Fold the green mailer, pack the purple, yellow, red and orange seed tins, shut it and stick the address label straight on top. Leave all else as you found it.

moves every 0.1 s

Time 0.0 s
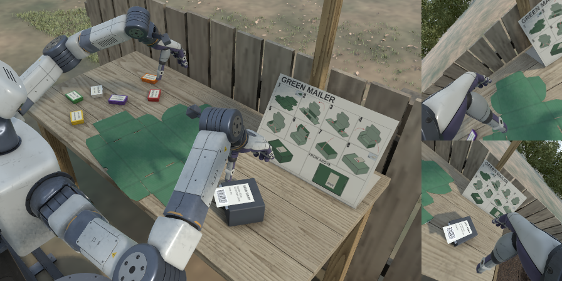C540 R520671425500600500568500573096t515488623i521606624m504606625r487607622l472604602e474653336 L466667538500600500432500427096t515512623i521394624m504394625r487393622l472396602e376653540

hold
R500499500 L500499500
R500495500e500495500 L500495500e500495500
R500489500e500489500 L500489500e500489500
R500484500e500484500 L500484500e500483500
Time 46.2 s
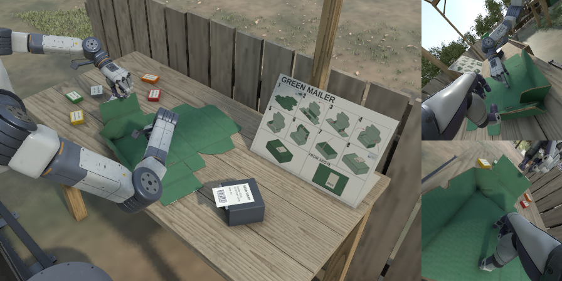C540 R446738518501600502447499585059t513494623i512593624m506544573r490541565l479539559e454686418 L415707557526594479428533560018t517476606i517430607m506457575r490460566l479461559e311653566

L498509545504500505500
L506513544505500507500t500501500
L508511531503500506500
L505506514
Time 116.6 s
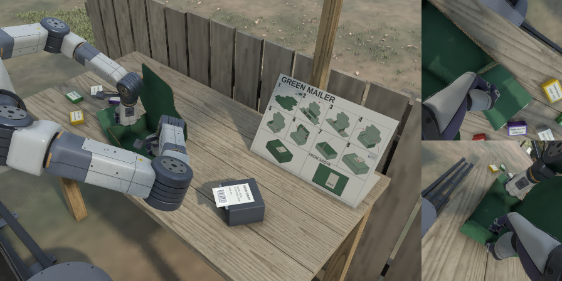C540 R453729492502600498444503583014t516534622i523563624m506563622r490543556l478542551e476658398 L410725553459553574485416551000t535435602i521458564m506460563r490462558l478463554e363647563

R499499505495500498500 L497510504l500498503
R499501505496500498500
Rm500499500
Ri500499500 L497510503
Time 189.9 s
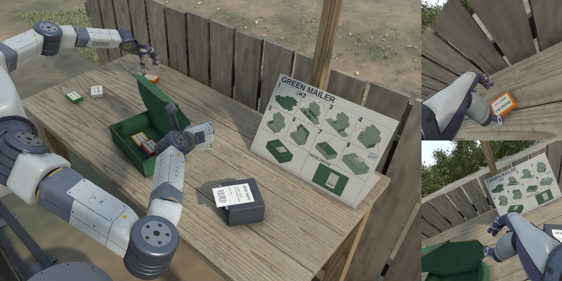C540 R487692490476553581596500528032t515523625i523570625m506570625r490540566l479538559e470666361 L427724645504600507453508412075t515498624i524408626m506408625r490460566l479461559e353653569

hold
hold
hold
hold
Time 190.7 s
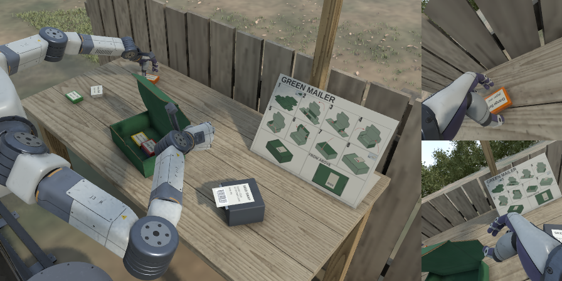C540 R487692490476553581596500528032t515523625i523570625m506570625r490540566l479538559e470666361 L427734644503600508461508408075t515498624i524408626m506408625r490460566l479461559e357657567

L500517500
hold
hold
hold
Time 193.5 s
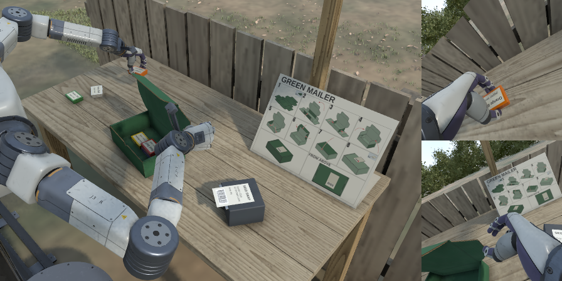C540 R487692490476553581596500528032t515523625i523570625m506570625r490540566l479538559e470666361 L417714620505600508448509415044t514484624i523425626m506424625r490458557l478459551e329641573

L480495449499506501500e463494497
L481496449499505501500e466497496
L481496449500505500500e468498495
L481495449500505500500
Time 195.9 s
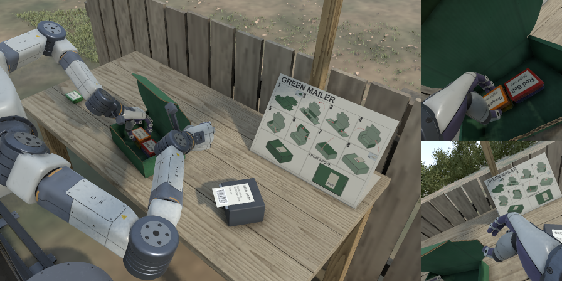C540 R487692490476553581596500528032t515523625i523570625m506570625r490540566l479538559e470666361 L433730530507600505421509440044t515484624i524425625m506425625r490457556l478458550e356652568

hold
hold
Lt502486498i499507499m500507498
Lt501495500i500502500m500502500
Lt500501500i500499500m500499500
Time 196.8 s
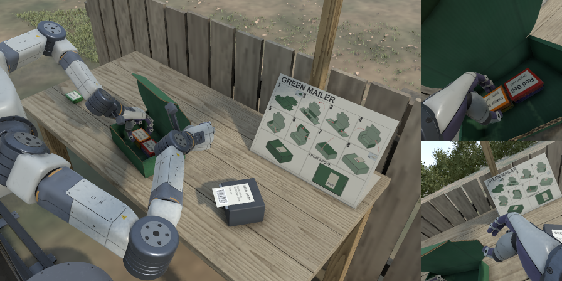C540 R487692490476553581596500528032t515523625i523570625m506570625r490540566l479538559e470666361 L433730530507600505421509440056t515490625i524419626m507419626r490457556l478458551e356652568

Lt500502500i500496500r500502507l501502506
Lt500499500r500500504l500501503
Lm500501500r500500504l501502503
Lr500500502l501501503
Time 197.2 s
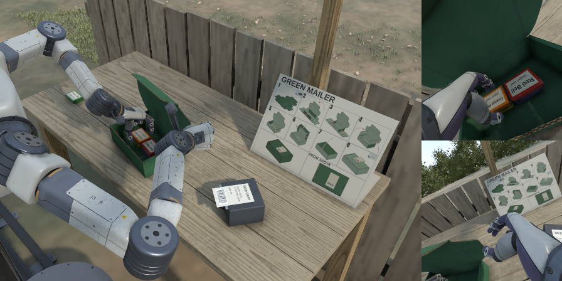C540 R487692490476553581596500528032t515523625i523570625m506570625r490540566l479538559e470666361 L433730530507600505421509440061t515491625i524415626m507415626r490459563l478461556e356652568

Lr500500502
Lr500500502
Lr500500502l500500501
Lr500501501l500500501e492515500
Lr500501501e484529500
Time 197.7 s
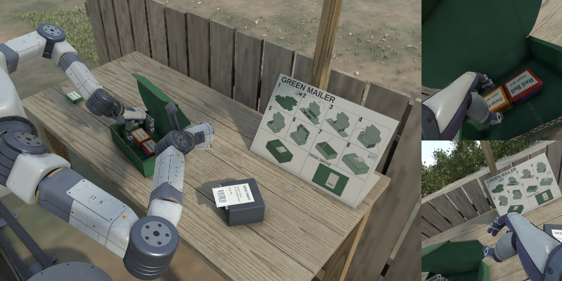C540 R487692490476553581596500528032t515523625i523570625m506570625r490540566l479538559e470666361 L433730530507600505421508440061t515491625i524415626m507415626r490459566l479461559e355654568

Le481535498
Le482535496
Le483535494
Le485534491
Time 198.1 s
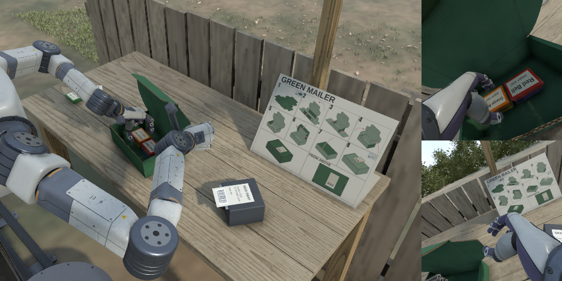C540 R487692490476553581596500528032t515523625i523570625m506570625r490540566l479538559e470666361 L433730530507600505421508440061t515491625i524415626m507415626r490460566l479461559e347669567

Le485534489
Le486533487
Le487534485
Le489532484
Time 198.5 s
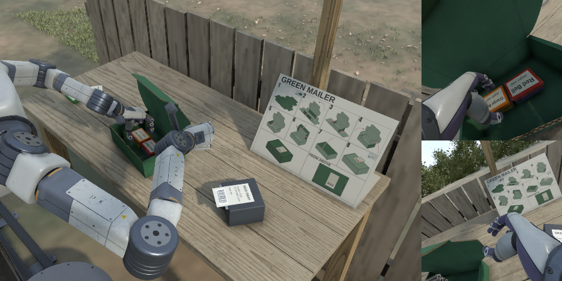C540 R486692490476553581596500528032t515523625i523570625m506570625r490540566l479538559e470666361 L433730530507600505421508440061t515491625i524415626m507415626r490460566l479461559e341683561

Le490532481
Le490532479
Le491532476
Le492531474
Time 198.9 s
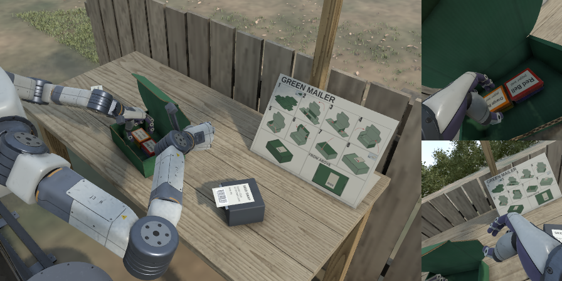C540 R486692490476553581596500528032t515523625i523570625m506570625r490540566l479538559e470666361 L433730530507600505421508440061t515491625i524415626m507415626r490460566l479461559e337697553

Le495522480
hold
hold
hold
L500500500
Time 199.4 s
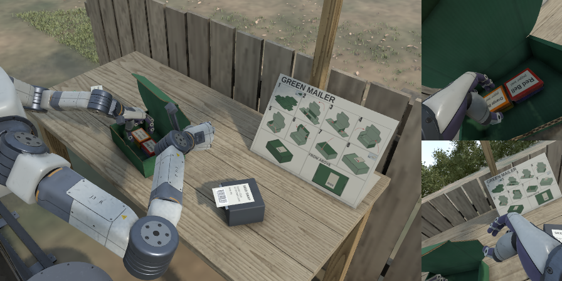C540 R487692490476553581596500528032t515523625i523570625m506570625r490540566l479538559e470666361 L433730530507600505421509440061t515491625i524415626m507415626r490460566l479461559e336703548

Re496512500
Re492521500
Re491523501
Re490525502
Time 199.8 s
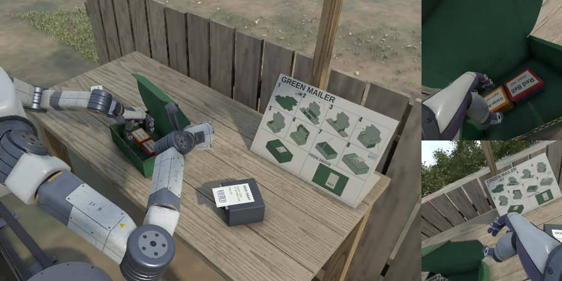C540 R487692490476553581596500528032t515523625i523570625m506570625r490540566l479538559e468672361 L433730530507600505421509440061t515491625i524415626m507415626r490460566l479461559e336702548

Re490525503
Re489525504
Re487527506
Re485529507
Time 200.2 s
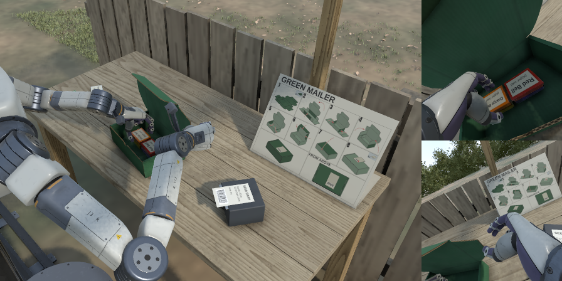C540 R487692490476553581596500528032t515523625i523570625m506570625r490540566l479538559e463683363 L433730530507600505421509440061t515491625i524415626m507415626r490460566l479461559e336702548

Re486527508
hold
hold
hold
hold
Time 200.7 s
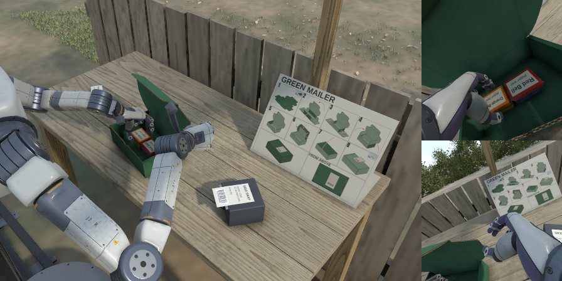C540 R487692490476553581596500528032t515523625i523570625m506570625r490540566l479538559e459690365 L433730530507600505421509440061t515491625i524415626m507415626r490460566l479461559e336703548

R501501499502500500500 L500479500t500491500i500509500m500510500
R502503498503499501500 L499458501t500489500i500512500m500513500
L496449504498502499500t500489500i500512500m500513500
R501501499501500500500 L489452508494505498500t500495500i500506500m500506500
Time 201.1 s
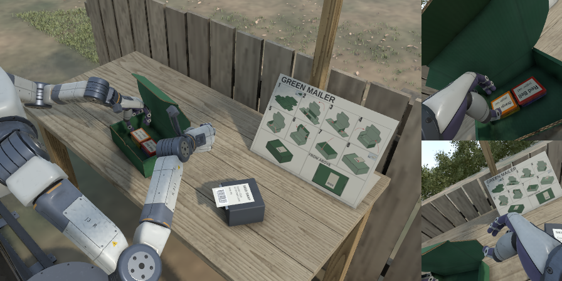C540 R487693489475551582596500529032t515523625i523570625m506570625r490540566l479538559e459690363 L432716530508600504420509440040t515482625i524426626m507427626r490460566l479461559e339699551

L474465520486510496500t500497500i500504500
L460478531479515494500t500497500
L453485537475517492500t500497499i499503499m500502499
L454486538474515491500t500498500i500501500m500501500e417466502
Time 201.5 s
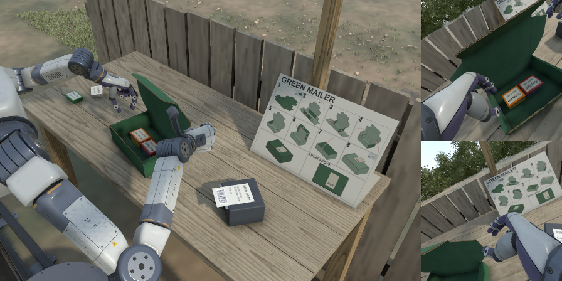C540 R487693489476551583596500528032t515523625i523570625m506570625r490540566l479538559e458690363 L418705541513596476410501456033t515478625i524430625m507429626r490460566l479461559e314688558

L461486542475506488500t500499500e432473492
L470487546477495486500i500499500m500499500e447480487
L478487547480484487500e460488486
L486488545482477488500e473497485
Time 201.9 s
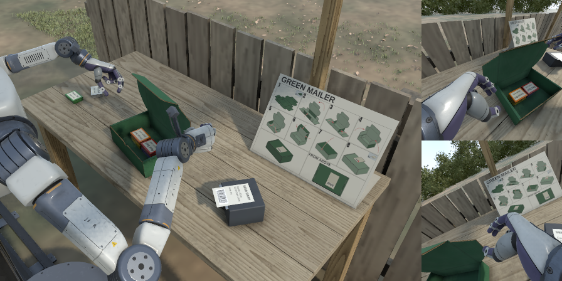C540 R487693489476550583596500528032t515523625i523570625m506570625r490540566l479538559e458690363 L406698558532579448413503451032t515477625i524430625m507430625r490460566l479461559e290679554

L496490541483474489500
L504492536484474489500
L517495525488478491500
L529498513492484492500
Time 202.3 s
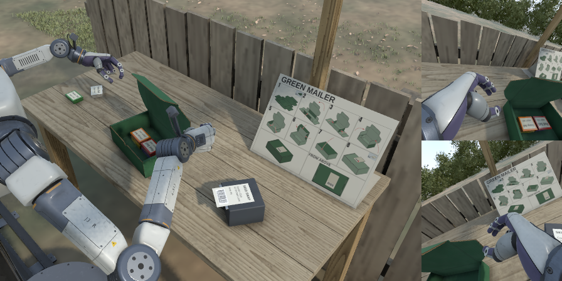C540 R487693489476551583596500528032t515523625i523570625m506570625r490540566l479538559e458690363 L408694573562560449436500423033t515477625i524430625m507429625r490460566l479461559e287683550

L536499505494489493500
L536500502495491494500
L523499501
L509500500500498499500
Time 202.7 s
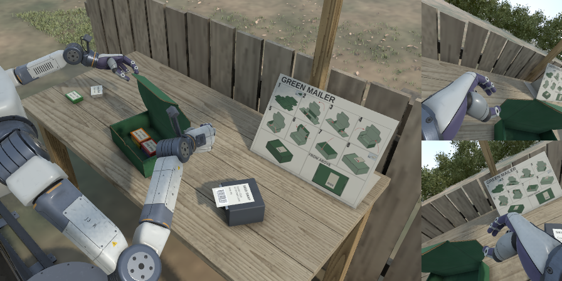C540 R487693489476551583596500528032t515523625i523570625m506570625r490540566l479538559e458690363 L422693575572551453446499416033t515477625i524430625m507429625r490460566l479461559e298691550

hold
L499500499
hold
hold
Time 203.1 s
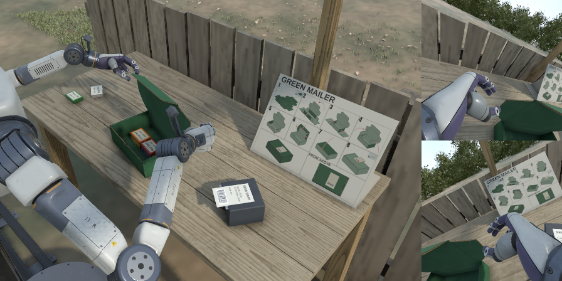C540 R487693489476551583596500528032t515523625i523570625m506570625r490540566l479538559e458690363 L422693575573551454446500416033t515477625i524430625m507429625r490460566l479461559e298692550

R496500505t500506500i500496500m500495500 L504500496t500494500i500504500m500505500
R492500510 L507500491
R491500513t500506500i500496500m500495500 L509500488i500504500m500505500
R492500512t500505500i500496500m500495500 L510500489t500495500i500504500m500505500
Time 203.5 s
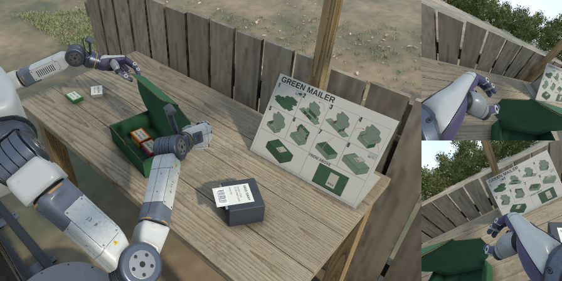C540 R484693493476551583596500528023t515529625i523566625m506566625r490540566l479538559e458693367 L425693572573551454446500416023t515472625i524433625m507434625r490460566l479461559e301694550

R492500512t500505500i500496500m500495500 L510500489t500496500i500504500m500505500
R491500512t500505500i500496500m500495500 L509499488t500496500i500504500m500505500
R491500512t500505500i500496500m500495500 L509499489t500495500i500504500m500505500
R492500511t500505500i500496500m500495500 L508500490t500495500i500504500m500505500
